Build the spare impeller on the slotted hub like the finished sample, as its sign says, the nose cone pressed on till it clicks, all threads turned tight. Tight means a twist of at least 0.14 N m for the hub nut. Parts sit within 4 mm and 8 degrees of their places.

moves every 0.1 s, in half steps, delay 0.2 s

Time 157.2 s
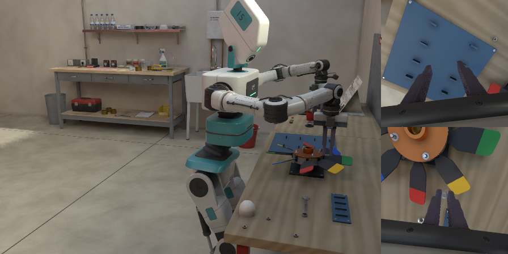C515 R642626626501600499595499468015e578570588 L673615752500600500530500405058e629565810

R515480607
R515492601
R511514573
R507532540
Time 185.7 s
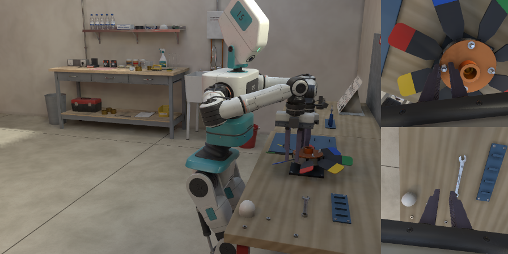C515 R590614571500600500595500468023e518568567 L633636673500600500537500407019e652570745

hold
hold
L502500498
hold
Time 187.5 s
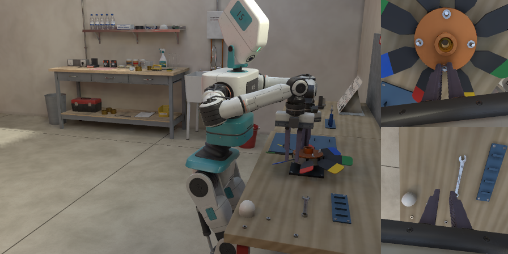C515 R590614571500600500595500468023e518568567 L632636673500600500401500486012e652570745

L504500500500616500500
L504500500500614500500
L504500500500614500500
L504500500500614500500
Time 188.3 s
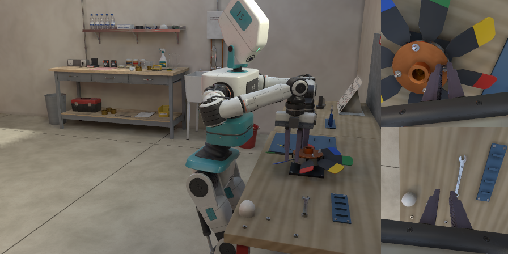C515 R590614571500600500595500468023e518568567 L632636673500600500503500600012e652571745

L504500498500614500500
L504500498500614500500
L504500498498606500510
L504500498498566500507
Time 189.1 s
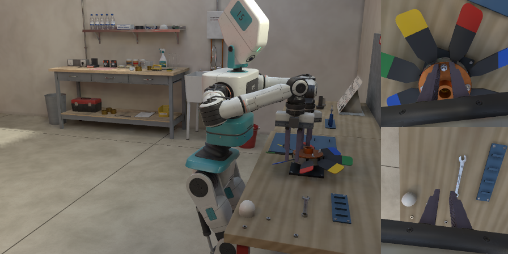C515 R590614571500600500595500468023e518568567 L633636673500600500599500515022e652570745

L500500500500408500500
L500500500500388500500
L500502500500384500500
L500500500500384500500e502492502
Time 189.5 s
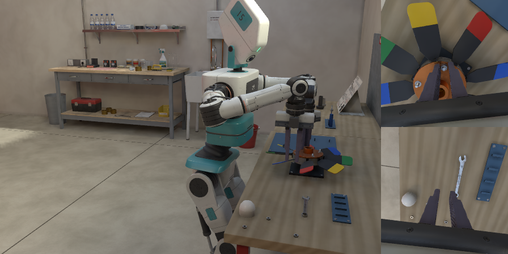C515 R590614571500600500595500468023e518568567 L633636673500600501588500548019e652571745

L500500500500386500500
L500500500500386500500
L500500500500384500500
L500500500500384498500
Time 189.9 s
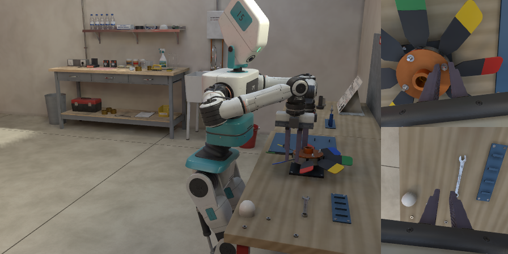C515 R590614571500600500595500468023e518568567 L633636673500600501519499598019e652570745

L500500500500386498500
L498500500500386500500
L500500500498384500500
L500500500500384500500
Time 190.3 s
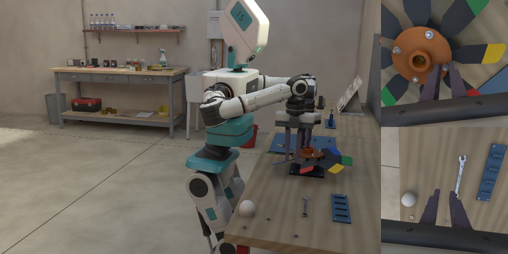C515 R590614571500600500595500468023e518568567 L633636673500600501437500578019e652570745

L500500500500386500500
L500500500500386500500
L500500500500386500500
L500500500500384498500
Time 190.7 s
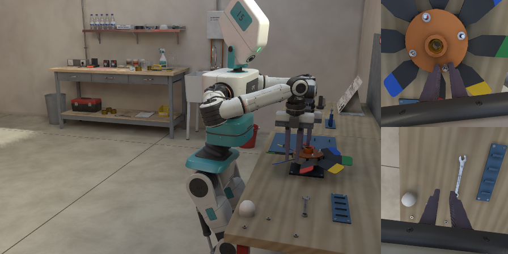C515 R590614571500600500595500468023e518568567 L633636673500600500400500502019e652571745

L500500500500384498500
L500500500500386500500
L500500500500386500500e500496500
L500500500500384500500
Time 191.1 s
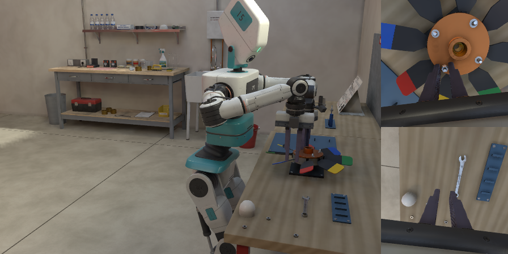C515 R590614571500600500595500468023e518568567 L633636673500600500435500424019e652571745

L500500500500384500500
L500502502500386500500
L500500500500394500481
L500500500500434500500
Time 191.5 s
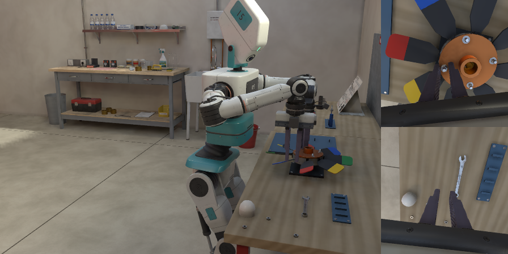C515 R590614571500600500595500468023e518568567 L632636673500600500516500401019e652571745

L500500500500476500500
hold
hold
hold
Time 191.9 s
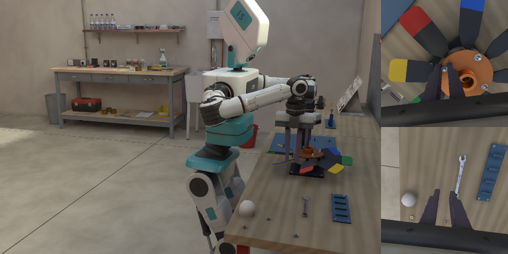C515 R590614571500600500595500468023e518568567 L632636673500600500562500422012e652571746

hold
hold
L502500498500546500500
L502500498500594500500
L502500498500610500500
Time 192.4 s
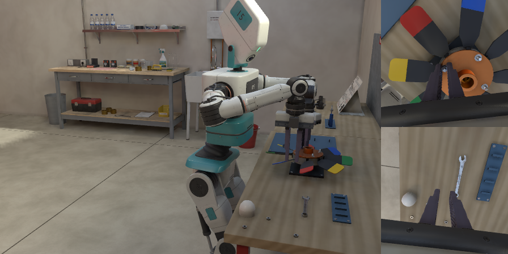C515 R590614571500600500595500468023e518568567 L632636673500600500559500419012e652571746

L502500498498610500500
L502500498498610500500
L502500500500610500500
L502500500500610500500e500494498
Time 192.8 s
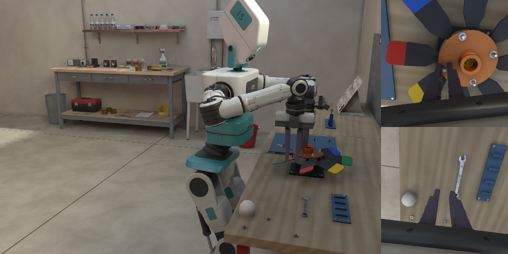C515 R590614571500600500595500468023e518568567 L632636673500600500481500402012e652571745

L502500500500610500500
L502500500500608500500
L502500500500608500500
L502500500500610500500
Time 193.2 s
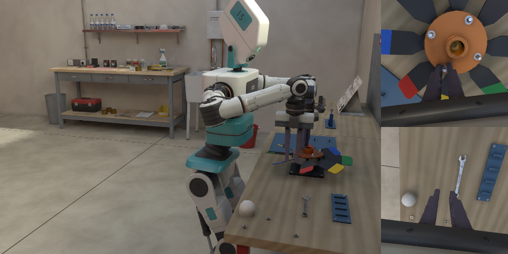C515 R590614571500600500595500468023e518568567 L632636673500600501415500448012e652571745

L502500502500610500500
L502500502500610500500
L504500502500610500500
L504500502500610500500
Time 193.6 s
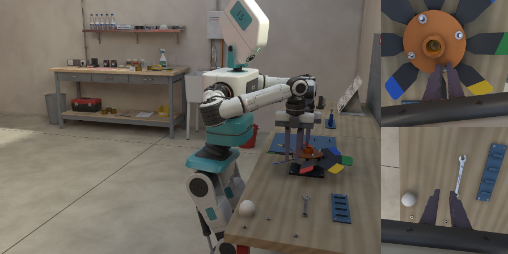C515 R590614571500600500595500468023e518568567 L632636673500600500404500528012e652571745

L504500502500610500500
L504500500500610500500
L504500500500610500500
L506500500500608500500
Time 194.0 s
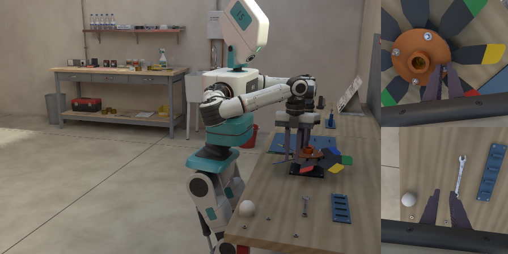C515 R590614571500600500595500468023e518568567 L632636673500600500456500590012e652571745

L506500500500606500500
L506500500500588498500
L506500500500566498500
L504500498500558498500e502490500
